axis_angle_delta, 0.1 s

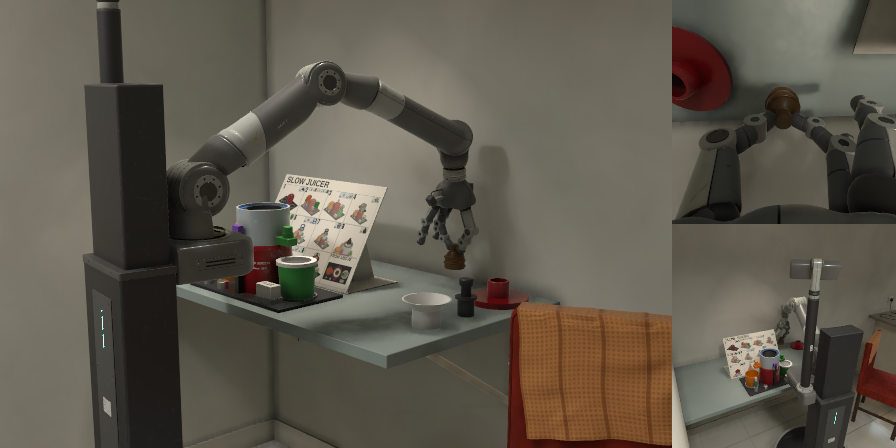R 776 -45 860, 11 8 -99, -9 99 7, 18, tips 0 -23 175, 30 95 176, 0 19 177, -30 96 176. Base. Camera -757 -1759 1317, 55 82 -17, 83 -56 -1

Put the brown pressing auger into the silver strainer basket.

position: -2.7 1.2 2.8; rotation: 0.03 0.01 -1.00 9.5; gripper: 0.3; thumb: 0.0 1.1 -0.4; index: 0.0 0.0 0.0; middle: 0.0 -1.5 -0.5; ring: 0.0 0.0 0.0
base: 0.0 0.0 0.0
